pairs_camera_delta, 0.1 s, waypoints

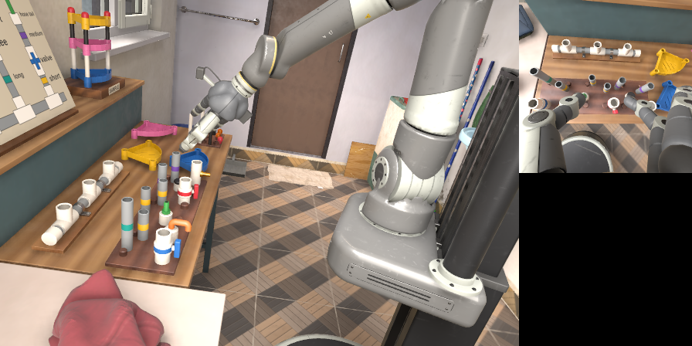R -170 -90 922, -71 61 35, 6 -45 89, 68, tips 0 -47 176, 30 120 161, 0 44 178, -30 120 161. Base. Camera 544, 15 -90 -42

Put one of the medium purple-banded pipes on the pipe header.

position x=-23 y=-6 z=+52 rotation rx=+0.6 ry=-1.2 rz=-0.2 grip=-16 thumb thumb_x=+0 thumb_y=+8 thumb_z=+0 index index_x=+0 index_y=+5 index_z=-5 middle middle_x=+0 middle_y=-9 middle_z=+0 ring ring_x=+0 ring_y=+5 ring_z=-5 | base forward=+1 left=+0 turn_left=+0.0
